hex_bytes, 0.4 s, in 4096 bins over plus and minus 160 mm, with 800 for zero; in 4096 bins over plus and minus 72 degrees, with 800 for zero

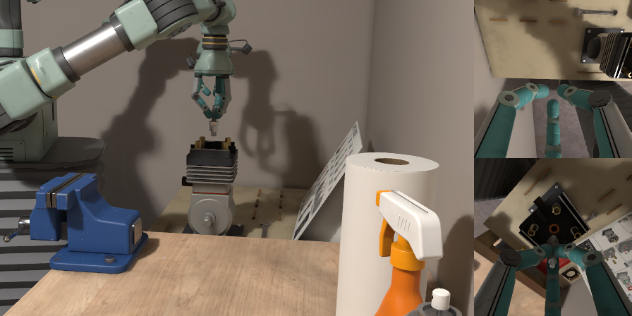R -51 178 1364, 0 100 0, 97 0 24, 4, tips 0 -10 145, 8 5 146, -10 5 145. L -60 145 1582, 0 100 1, 44 1 -90, 14, tips 0 15 146, 13 -8 146, -13 -8 146. Base. Camera 494, 1 21 98, 100 -3 0

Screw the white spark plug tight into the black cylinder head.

8038057F88078017F6F328008008008008008008008008007FC8047FE800800800E5B800800800800800800800800800800800800
